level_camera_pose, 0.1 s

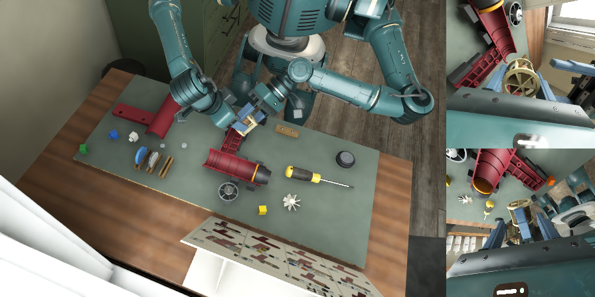R 54 637 496, 52 81 28, -48 0 88, 65. L 73 688 508, -68 59 -43, -51 -81 -28, 56. Base. Camera 839, 3 85 53, 100 -3 0
R514659374552581528452500588065 L518672377432559457449419472056 B500500500

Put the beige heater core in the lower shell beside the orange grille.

R516663375552581528452500588065 L518672377432559456449419472052
